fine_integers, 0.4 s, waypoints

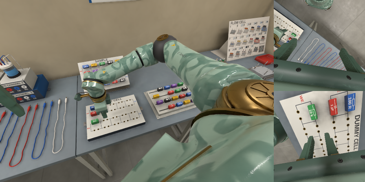R 451 -169 87, 1 0 -100, 90 -43 1, 28. L 341 77 414, 0 0 -100, 0 100 0, 110. Base. Head -44 46. Camera 95 -56 596, 50 -48 -72, -69 -72 0
45095,-16931,8670,26526,16775,72,2780,34051,7674,41423,11,-31401,9,11000,0,0,0,-7642,8028

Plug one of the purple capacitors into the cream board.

38516,-31715,8929,26599,16818,-96,2780,34014,7673,41438,6,-31411,-2,11000,-3,2,2,-7618,8021
